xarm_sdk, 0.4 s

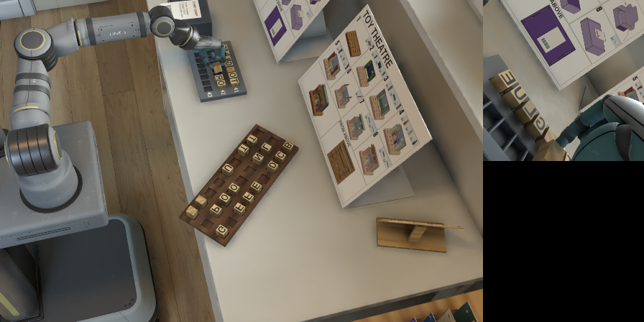R 539 272 53, 16 -20 -97, 99 0 17, 9, tips 13 24 104, 14 54 105, 5 37 53. Base. Camera 290 -796 1255, 16 52 -84, 97 -26 3
arm.set_servo_cartesian([539.4, 272.1, 52.7, 170.2, 11.1, 88.1])
arm.set_gripper_position(90)
arm.move_thumb(12.9, 24.5, 104.1)
arm.move_index(13.5, 54.3, 104.8)
arm.move_middle(5.3, 36.9, 53.3)
base.move(0.0, 0.0, 0.0)

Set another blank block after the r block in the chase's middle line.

arm.set_servo_cartesian([537.7, 272.9, 37.4, 170.6, 10.6, 87.0])
arm.set_gripper_position(0)
arm.move_thumb(13.8, 33.9, 101.8)
arm.move_index(14.6, 45.5, 102.2)
arm.move_middle(5.3, 37.0, 53.2)
